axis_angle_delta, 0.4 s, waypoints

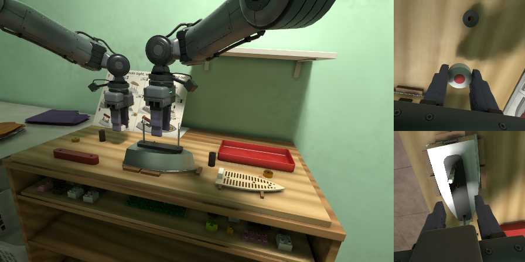R 317 9 134, -1 0 -100, 100 2 -1, 48. L 414 207 88, 0 0 -100, 100 2 0, 35. Base. Camera -204 -221 321, 92 22 -31, 25 -97 7

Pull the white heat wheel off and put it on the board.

right position: 0.1 0.0 -4.3; rotation: -0.01 -0.63 -0.77 0.5
left position: 0.0 0.0 -5.1; rotation: -0.19 -0.92 -0.35 0.1; gripper: 0.0
base: 0.0 0.0 0.0
